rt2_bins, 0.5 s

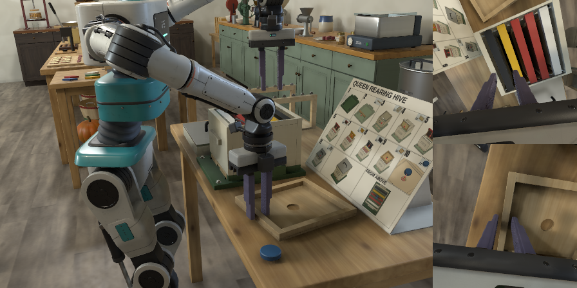R 424 -380 24, 0 0 -100, 86 51 0, 30. L 471 -21 251, 1 -3 -100, -99 -13 0, 38. Base. Camera 413 -1253 529, -9 93 -35, 100 8 -4

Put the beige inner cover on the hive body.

0 128 128 125 128 129 128 255 98 176 133 117 127 62 179 128 128 128
